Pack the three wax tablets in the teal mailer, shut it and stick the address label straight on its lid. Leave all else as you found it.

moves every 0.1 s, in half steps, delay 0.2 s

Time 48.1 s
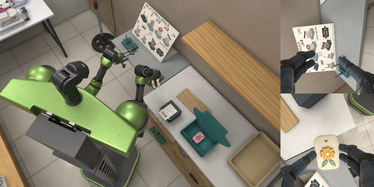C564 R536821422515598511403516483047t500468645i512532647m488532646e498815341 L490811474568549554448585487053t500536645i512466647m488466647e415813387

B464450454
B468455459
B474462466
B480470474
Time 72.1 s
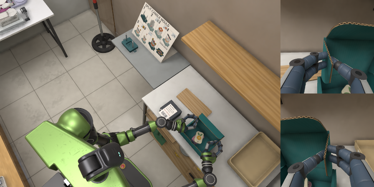C564 R621822324564507577577500436000t500492644i512508645m488508644e518819239 L592822363591507542542500409000t500509644i512493644m488493644e454817322

R474514488502500496500 L477514481
R467522485 L472522477502500496500
R466528483503500498500 L471526476502500496500
R465534482 L469532477
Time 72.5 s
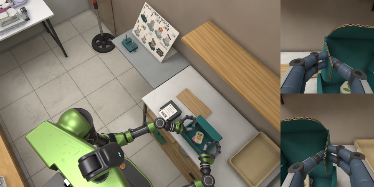C564 R618824321564505577577500436000t500492644i512508644m488508644e514819237 L588824360591505541541500409000t500509644i512493643m488493645e450818321

R470538481503500498500 L472536477501500497500
R472540482 L473540479501500497500
R475544483502498496500 L476542480501500497500
R477544486 L480542482501502497500
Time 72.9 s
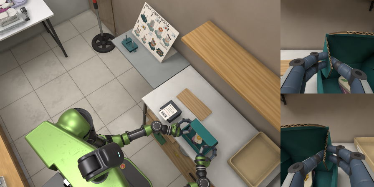C564 R613829318564503577577500436000t500492644i512508644m488508644e510819236 L584829357591503542542500409000t500509644i512494643m488493645e446818319

R481544488501498497500 L483542484502502499500
R486538492502500499500 L488538489502500499500t500488494i500507498m500508496
R488534496 L492532491502500499500
R492522498 L494520494
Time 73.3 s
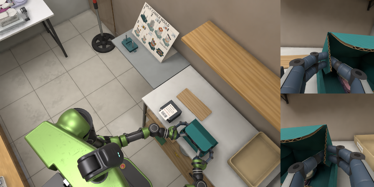C564 R610836316564501577577500436000t500492644i512508644m488508644e508819235 L581836354591501541541500409000t500509644i512493643m488493645e443819317

hold
L499504498
hold
hold
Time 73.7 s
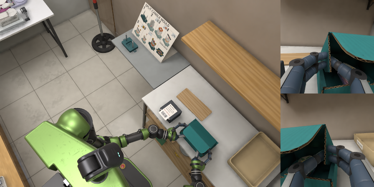C564 R609839315564500577577500436000t500492644i512508644m488508644e507819235 L580839354591500542542500409000t500509644i512493643m488493645e443819317

Rt500505498i500496499m500496499
Rt500499500i500499500m500499500
Rt500499500i500501500m500501500
Rt500498500i500502500m500503500
Rt500497500i500503500m500504500
Rt500491500i500509500m500509500
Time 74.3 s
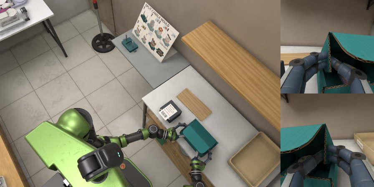C564 R609839315564500577577500436002t500490644i512509645m488509645e507819235 L580839354591500542542500409000t500509644i512493643m488493645e443819317

Rt500490501i500511501m500511501
Rt500492501i500511501m500512501
Ri500505501m500508501
Ri500501501m500501501
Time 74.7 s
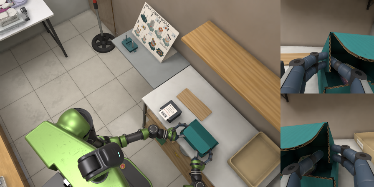C564 R609840316564500577577500436021t500481645i512519645m488519646e507819235 L580839354591500541541500409000t500509644i512494643m488493645e443819317

R496498498i500499501m500498501
R490498492t500499500m500497500 Li500506499
R477498479i500499500m500498500
R461498460
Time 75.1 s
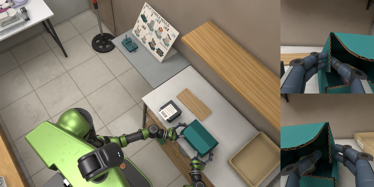C564 R609840315564500577577500436026t500479645i512522647m488523647e507819235 L580838354591500541541500409000t500509644i512494643m488493645e443819317

R476488442496496505500
R515470425489490512500
R564450439477482524500
R601440477467476534500 Lt500487494i500507498m500510496
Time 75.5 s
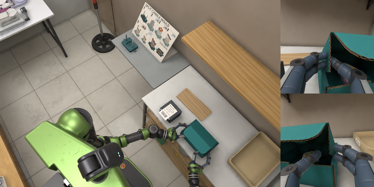C564 R604839308563502578578501437026t500478645i512521647m488521647e501819233 L580838353591500541541500409000t500509644i512494644m488493645e443819317

R611436530461474543500
R600436574456476543500
R566442610454484543500
R527452631452494537500
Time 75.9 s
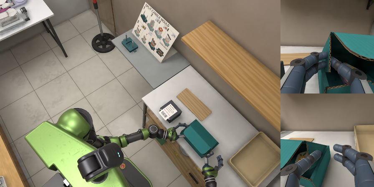C564 R620830307548529583585506448026t500478645i512521647m488521647e519819237 L580839353591500541541500409000t500509644i512494644m488493645e443819317

R487466642453504531500
R456476642454514524500
R432488634455522518500
R412500620456528513500
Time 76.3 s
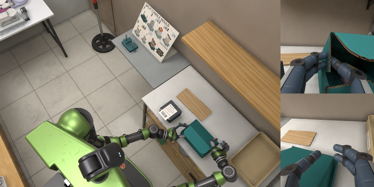C564 R623823332536563569584509447026t500478645i512521647m488521647e542813250 L580839353591500541541500409000t500509644i512494644m488493645e443819317

R410518586465526508500
R421536540479518504500
R444542501491510501500
R464536484
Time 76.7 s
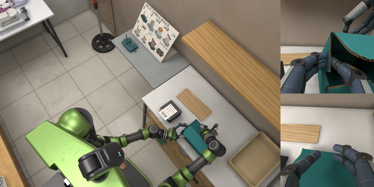C564 R610825347540578548576501435026t500478645i512521647m488521647e540813258 L580839353591500541541500409000t500509644i512494644m488493645e443819317

R482524486
R490512492
hold
hold
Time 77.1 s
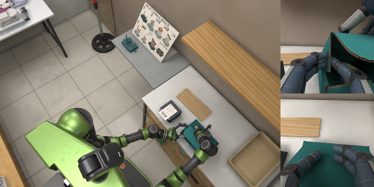C564 R605830346542579545574500433026t500478645i512521647m488521646e533815255 L580839353591500541541500409000t500509644i512494644m488493645e443819317

Lt500490495i500505498m500507497
Lt500496498i500502499m500502499
Lt500501500i500499500m500499500
Lt500502500i500498500m500498500
Lt500503500i500496501m500497500
Lt500504500i500495500m500496500
Lt500510500i500490501m500490500
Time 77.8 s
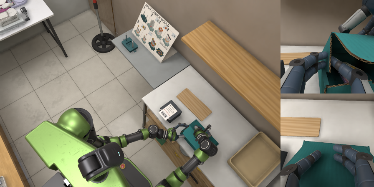C564 R604831346542579545574499433026t500478645i512521647m488521646e533815255 L580839354591500541542500409004t500512645i512492644m488491645e443819317

Li500490502m500490501
Lt500506501m500492501
Li500495501
L496500498
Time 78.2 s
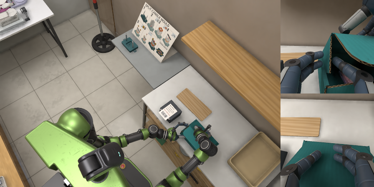C564 R604831346542579545574499433026t500478645i512521647m488521646e533815255 L580839354591500541541500409021t500521645i512483646m488482646e443819317

L491500494
L481498488
L459498476
Rm500500501 L435496460500502500500
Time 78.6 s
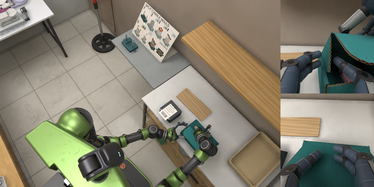C564 R604831346542579545574499433026t500478645i512521647m488521646e533815255 L579839353591500541541500409026t500522646i512479647m488480646e442819317

L417484434500510500500
L415464409499518503500
L450438392499532506500
L493418389497542511500
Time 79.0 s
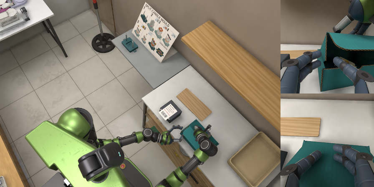C564 R604831346542579545574499433026t500478645i512521647m488521647e533815255 L567837343593501537537500407026t500522646i512479647m488480646e428819312

L545410402498546513500
L580416420497542514500
Rm500499500 L592446450499530510500
L583480479499516506500
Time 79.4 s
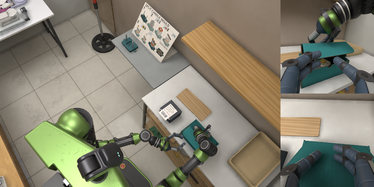C564 R604831345542579545574499433026t500478645i512521647m488521647e533815255 L569825326598507517517500401026t500522646i512479647m488480646e426819312

R498504497 L556514496
R496504493498500501500 L532532502
R495504491 L513544502
R495504491m500501499 L507546503
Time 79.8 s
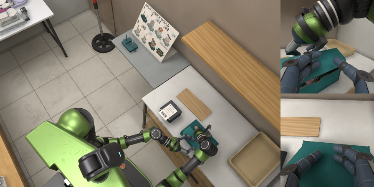C564 R604831345542579545574500433026t500478645i512521647m488520647e533815255 L582822322599511507507500400026t500522646i512479647m488480646e441819315

R495504491 L509548506
R496502490 L514548510
R496502490m500501500 L517546513m500499501
R497502492 L517542513m500498501
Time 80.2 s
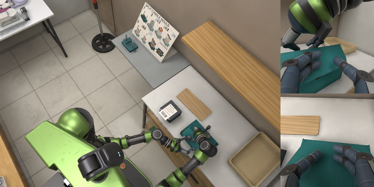C564 R604832344541579545574499433026t500478645i512521647m488520646e532816254 L584830323599510507507500400025t500522646i512479647m488480646e443819316

R496504493498500504500 L511532510
R494506494496500505500m500500501 L503522505
R492506495493500507500 L498514501m500496501
R490510495493500507500 L499510498
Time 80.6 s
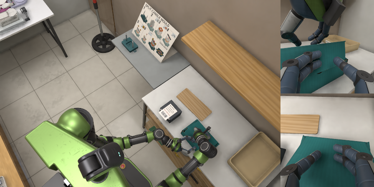C564 R603832343540580544574500433026t500478645i512521647m488521646e532816253 L587837325599511507507500400025t500522646i512479647m488481646e447818317

R490512495493500507500 L499510498m500495502
R490514492493500507500 L496506498m500494502
R490514492493500507500 L483500487m500493502
R491512494 L466496476
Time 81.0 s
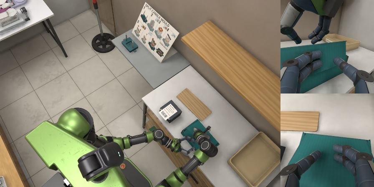C564 R603834342538583541574499433026t500478645i512521647m488522647e533815254 L586840325599511507507500400024t500522646i512479647m488482646e447818317

R492510495494502506500 L437496466504500500500m500494502
R491510494494502509500 L416498470511498503500
R490514495492500510500 L404502501529494505500m500501500
R490518495490500511500 L407506536547490511500m500503499
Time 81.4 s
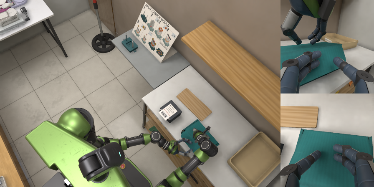C564 R602836341535586537574499433026t500478645i512521647m488521647e533815255 L578840320599511508507502400028t500522646i512479647m488475648e438819315

R492522495490500511500 L417508563561486514500m500504499
R493522497489500512500 L426508574563484518500
R495522496489500509500 L433508574564484519500
R495520496489500509500 L434506572563484522500m500501499
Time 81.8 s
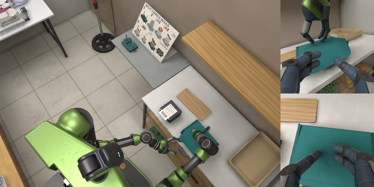C564 R600839341530589533574500433026t500478645i512521647m488521647e534815256 L564841327598515517512528405026t500522646i512479647m488478647e426819312

R493522497 L435506571563484522500
R493522497494500506500m500501501 L435506571562484525500
R493522497 L435506571562484525500
L437506572562482525500
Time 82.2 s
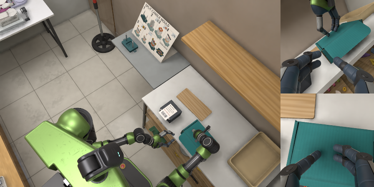C564 R600840340527592528574498433026t500478645i512521647m488520645e537813258 L551842341593519533513567427026t500522646i512479647m488479646e415817308

Rm500502502 L437508572563482522500
R492518495500502504500m500502503 L437508572563484522500
R492506495 L437508572563484522500
R493490497501502506500m500503503 L438508571563486522500
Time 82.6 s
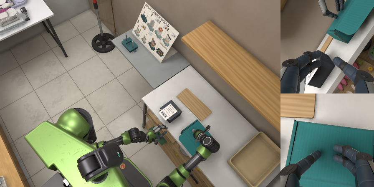C564 R601840340527592527574498433025t500478645i512521647m488520645e537813259 L541844352587517547508588453026t500522646i512479647m488479646e411816306

R500466500503504512500m500503503 L445508563555486520500
R512442504505510520500m500503503 L453506550546488517500
R526436512509518534500m500501501 L471504530528492511500
R534450514511524548500
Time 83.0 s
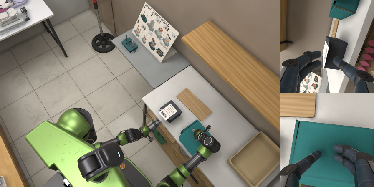C564 R600836341522594527573503431027t500478645i512521647m488522648e539812260 L529845365580509559497599490026t500522646i512479647m488479646e405815303

R541462517513526555500m500498498 L497500502
R543468516514526557500
R537472515513524551500
R528478511511520540500
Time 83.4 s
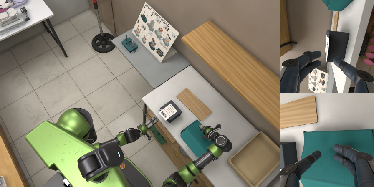C564 R606828344497595532557528423026t500478645i512521647m488521647e551806264 L528845367579507561494600495026t500522646i512479647m488479646e405814302

R516486507506514525500
R507492503
hold
hold
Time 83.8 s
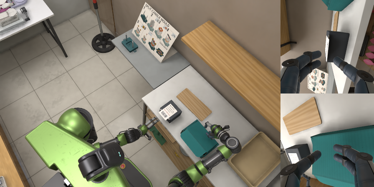C564 R610826345483592536543540419026t500478645i512521647m488521646e557803265 L528845367579507561494600495026t500522646i512479647m488479646e405814302

hold
hold
hold
L500500500
L500502500
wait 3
